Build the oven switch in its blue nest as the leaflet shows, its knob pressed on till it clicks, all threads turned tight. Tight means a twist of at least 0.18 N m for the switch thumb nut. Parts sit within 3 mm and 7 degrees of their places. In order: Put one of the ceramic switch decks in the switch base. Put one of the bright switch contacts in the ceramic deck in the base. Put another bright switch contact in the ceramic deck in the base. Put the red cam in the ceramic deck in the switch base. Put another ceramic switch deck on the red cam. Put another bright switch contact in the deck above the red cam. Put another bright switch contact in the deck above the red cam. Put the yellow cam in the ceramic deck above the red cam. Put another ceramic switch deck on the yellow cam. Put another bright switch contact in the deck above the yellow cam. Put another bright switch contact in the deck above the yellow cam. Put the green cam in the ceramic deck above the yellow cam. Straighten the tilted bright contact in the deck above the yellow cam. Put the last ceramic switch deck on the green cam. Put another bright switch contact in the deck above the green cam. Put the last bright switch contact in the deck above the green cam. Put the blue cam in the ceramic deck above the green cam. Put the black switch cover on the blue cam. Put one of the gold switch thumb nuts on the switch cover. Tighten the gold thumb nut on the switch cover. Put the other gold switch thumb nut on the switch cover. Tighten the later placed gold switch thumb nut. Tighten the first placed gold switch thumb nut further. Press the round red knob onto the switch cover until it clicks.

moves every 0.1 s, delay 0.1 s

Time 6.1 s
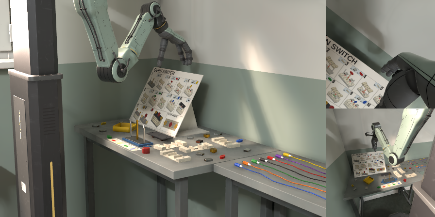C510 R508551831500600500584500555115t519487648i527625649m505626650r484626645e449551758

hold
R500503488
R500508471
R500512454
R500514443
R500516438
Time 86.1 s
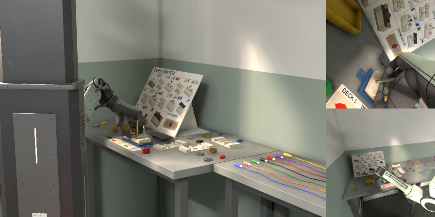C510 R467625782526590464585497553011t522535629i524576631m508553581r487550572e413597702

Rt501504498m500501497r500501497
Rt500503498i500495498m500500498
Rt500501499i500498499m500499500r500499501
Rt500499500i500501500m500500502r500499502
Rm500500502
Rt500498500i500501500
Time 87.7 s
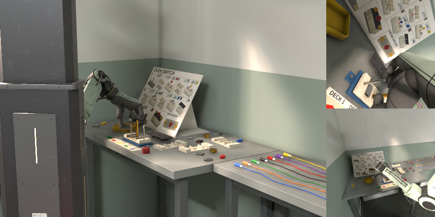C510 R468614781524591465587497549016t523530628i523579629m508552588r487548579e413596705

R526457465504512502500i500497500m500500496r500500496
R533470455504513502500t499501501i499503502m500500504r500500504
R537483449505514502500
R539493448505514502500
R540498450505514501500i500501500
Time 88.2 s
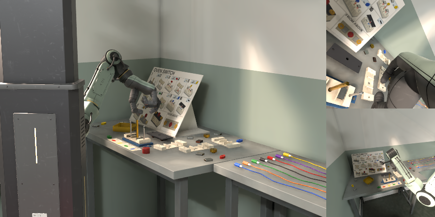C510 R484597760511595470596497527013t522533628i523579631m508552589r487549579e418596706

R541500453505514500500
R544500456505514500500
R547500458506515499500
R551500461506515499500
R554500463506515499500
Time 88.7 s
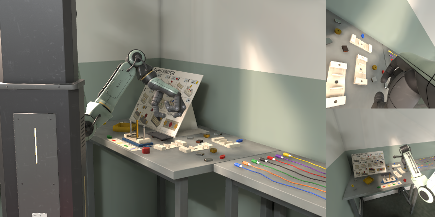C510 R508597736503598480600497500013t522533629i523579631m508552589r487549580e424596701

R557500466506515498500
R559502469506515498500
R559509471505514497500
R557518473505514497500
R547532478505513497500
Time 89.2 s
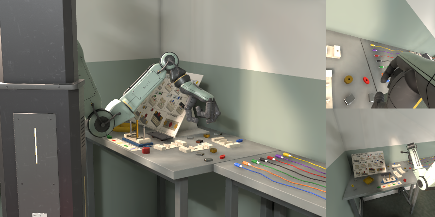C510 R539600720500600491596498473013t522533629i523579631m508552589r487549580e442592702

R537545483505512496500
R523549489504510496500
R510544494503508497500
R503530498
hold
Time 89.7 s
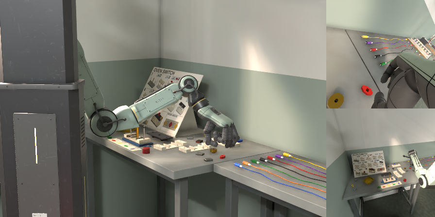C510 R553622713502600498589498455013t522533629i523579631m508552589r487549580e445591699

hold
hold
R501506503500501499500
R503511507500502500500
R504513508500503500500
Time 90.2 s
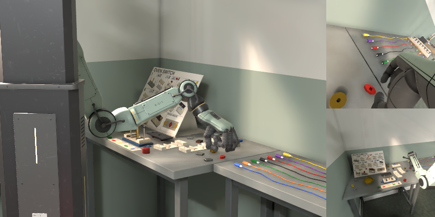C510 R553625714503600498589496454013t522533629i523579631m508552589r487549580e444591699

R504512507
R501512504
R500511501
R500508500
R500504500
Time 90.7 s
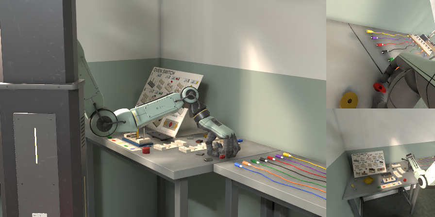C510 R555631717503600498588496452013t522533628i523579630m508552589r487549580e445591700

Rt501500500
hold
Rt501503500i500497500
Rt500504500i500495500
hold
Ri500495500
Rt500502501i500496501
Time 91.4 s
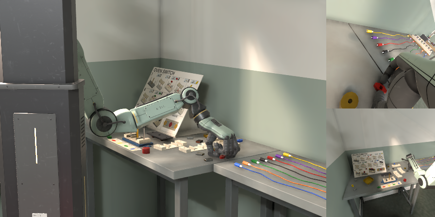C510 R555631717503600498588496452008t522537628i524576630m508552589r487549580e445591700

Ri500496501
Rt500502500i500495500
Rt501500500i500498500
Rt500500499i500498499r500500499
Rt501502498i501497498m500500496r500500496
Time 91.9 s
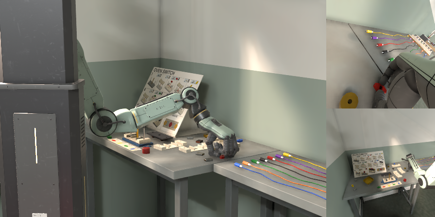C510 R555631717504600498588496452004t522538629i524571631m508552589r487549580e445591700

hold
Rt501504499m500500496r500500496
Rt500503500m500500496r500500497
Rm500500496r500500497
Rm500500496r500501497
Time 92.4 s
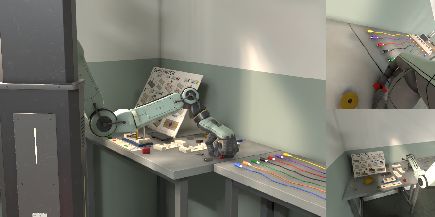C510 R555631717503600498588496452004t522539628i525570630m508552584r487549574e445591700

R499500500
R499496500m500501497r500501497
R500493500
R500490500
R495490503500499500500
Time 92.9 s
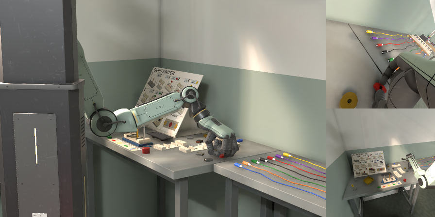C510 R555630717503600498588496452004t522539628i525571630m508553579r487550570e445591700

R487492510500496500500
R475492518500492500500
R463488526500488501500
R455486531500485501500
R451485534501482501500
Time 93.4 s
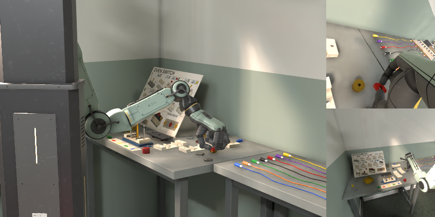C510 R544624724503600498593496463004t522539628i525571630m508553578r487550569e437593700

R451485535501480501500
R451485535500479502500
R451485535500479502500
R451485535501478502500
R451485535501478502500
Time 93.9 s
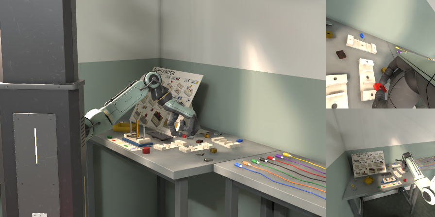C510 R517616743503600499600497498004t522539628i525571630m508553578r487550569e421597696

R451485535500478502500
R451484536500479502500
R450485536501480502500
R453485534501482502500
R457486531500484502500
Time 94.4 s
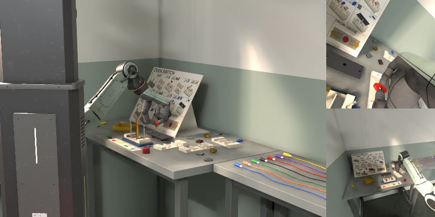C510 R490607761502600500593498537004t522539628i525571630m508553578r487550569e414598693

R465491525500488502500t501504499i500497500r500501500
R477497518500493501500
R488501510500496501500
R495501504i501496498
hold
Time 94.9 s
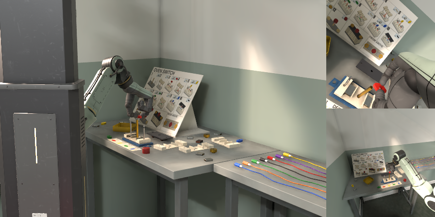C510 R474604773501600499584500554004t522539628i524571631m508553578r487551569e414598694

R500500500501500501500
hold
hold
R497502505500501498500
R495505510500502497500
